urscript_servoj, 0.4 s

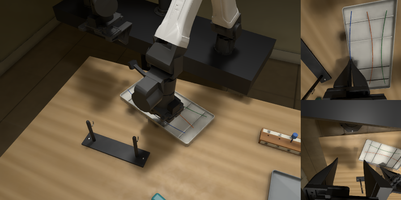R joints 52 28 79 71 92 51, 269 14 170, 4 0 -100, -1 100 0, 75. L joints 5 26 116 39 85 83, 382 213 44, -1 -9 -100, -98 21 -1, 1. Camera 807 529 683, -54 -40 -74, -56 83 -4
servoj([0.9047, 0.4956, 1.3821, 1.2379, 1.5999, 0.8930]) # right
rq_move(0) # right
servoj([0.0876, 0.4481, 2.0211, 0.6737, 1.4831, 1.4429]) # left
rq_move(253) # left

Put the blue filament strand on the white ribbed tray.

servoj([0.0875, 0.4482, 2.0760, 0.6020, 1.4831, 1.4468]) # left
rq_move(255) # left
